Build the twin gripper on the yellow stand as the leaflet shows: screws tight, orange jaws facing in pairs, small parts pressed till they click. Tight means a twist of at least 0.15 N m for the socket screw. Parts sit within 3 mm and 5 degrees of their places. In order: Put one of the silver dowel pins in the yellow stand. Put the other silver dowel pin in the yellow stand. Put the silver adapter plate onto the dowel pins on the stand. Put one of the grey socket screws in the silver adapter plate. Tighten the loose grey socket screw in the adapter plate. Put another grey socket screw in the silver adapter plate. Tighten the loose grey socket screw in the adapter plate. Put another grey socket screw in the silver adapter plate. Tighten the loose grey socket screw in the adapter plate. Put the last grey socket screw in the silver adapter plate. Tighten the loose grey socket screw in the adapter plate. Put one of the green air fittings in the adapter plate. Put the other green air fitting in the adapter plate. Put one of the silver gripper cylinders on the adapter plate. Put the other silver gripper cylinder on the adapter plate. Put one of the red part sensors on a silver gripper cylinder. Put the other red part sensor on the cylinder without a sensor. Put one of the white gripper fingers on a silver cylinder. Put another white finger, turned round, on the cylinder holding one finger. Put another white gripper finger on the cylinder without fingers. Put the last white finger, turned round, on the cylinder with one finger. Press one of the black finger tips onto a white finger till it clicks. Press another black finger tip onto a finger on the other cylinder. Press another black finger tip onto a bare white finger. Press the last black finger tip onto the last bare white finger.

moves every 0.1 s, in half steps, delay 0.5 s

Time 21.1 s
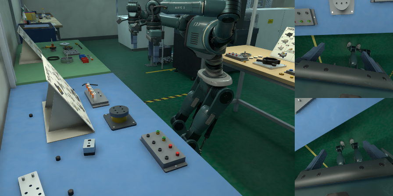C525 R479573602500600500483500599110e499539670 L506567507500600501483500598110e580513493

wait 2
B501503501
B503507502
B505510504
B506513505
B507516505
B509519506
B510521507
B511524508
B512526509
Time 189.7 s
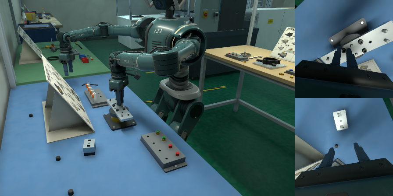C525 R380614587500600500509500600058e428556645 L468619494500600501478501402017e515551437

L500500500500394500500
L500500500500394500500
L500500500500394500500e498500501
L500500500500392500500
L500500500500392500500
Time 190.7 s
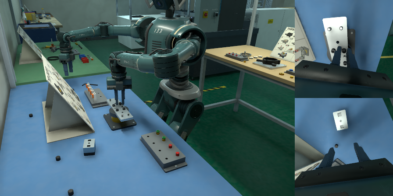C525 R380614587500600500509500600058e428556645 L468619494500600500597500523017e515553437

L500500500500392500500
L500500500500394500500
L500500500500394500500e500504500
L500500500500392500500
L500500500502394499500
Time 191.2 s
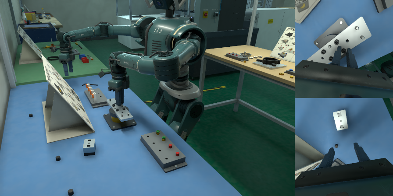C525 R380614587500600500509500600058e428555645 L468619495500600500543500590017e516555436

L500500500502394499500e502502499
L500500500500394500500
L500500500498400501500
L500500500500438500500
hold
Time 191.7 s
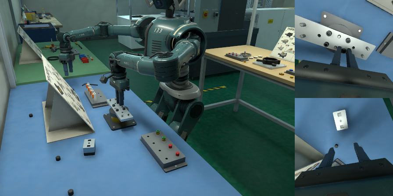C525 R380614587500600500509500600058e428555645 L468619495500600500438500579017e516556437

L500500500500496500500
L502500499500500500483
hold
L500500500
hold
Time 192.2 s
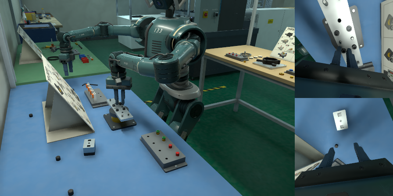C525 R380614587500600500509500600058e428555645 L468619494500600501401500512017e516557436

L500500500500508500500
L500500500500544500500
L500500500500584500500e498492501
L500500500500604500500
L500500500500606500500
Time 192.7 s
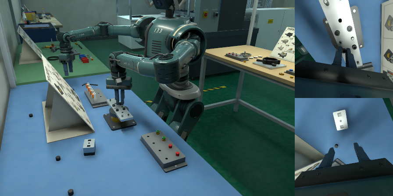C525 R380614587500600500509500600058e428555645 L468619494500600501401500512012e516558436

L500500500500608500500
L500500500500608500500e498492501
L500500500500606500500
L500500500500606500500
L500500500500608500500e501492498
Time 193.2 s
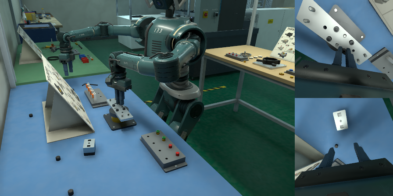C525 R380614587500600500509500600058e428555645 L468619494500600501427500568012e516557436

L500500500500608500500
L500500500500606500500
L500500500500606500500
L500500500500606500500e501492498
L500500500500608500500
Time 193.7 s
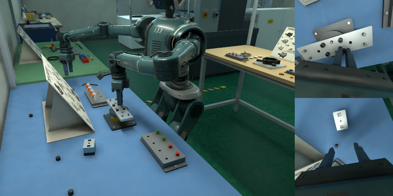C525 R380614587500600500509500600058e428555645 L468619495501600501519499598012e516556436

L500500500500606500500
L500500500500606500500
L500500500500606500500e498494501
L500500500501606502500
L500500500501606502500
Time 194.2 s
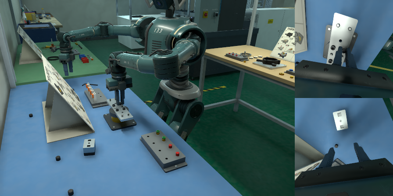C525 R380614587500600500509500600058e428555645 L468619495501600501589499546012e515554436

L500500500500608500500e498494499
L500498500498606501500
L500498500500606500500
L500498500500606500500e500492500
L500498500500608500500
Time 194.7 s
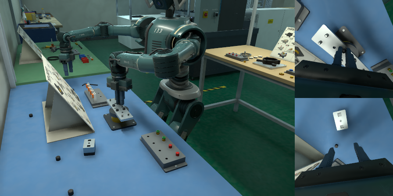C525 R380614587500600500509500600058e428556645 L468619495500600501581500441012e515553437

L498498501500608500500
L498498501500598500500
L498498501501562502500
L500498500501522502500
hold
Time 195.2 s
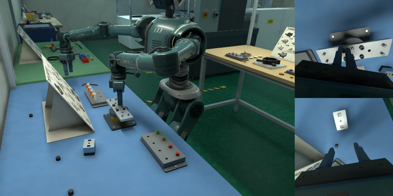C525 R380614587500600500509500600058e428555645 L468619494501600500504500400012e515552437

hold
hold
hold
hold
L500496500
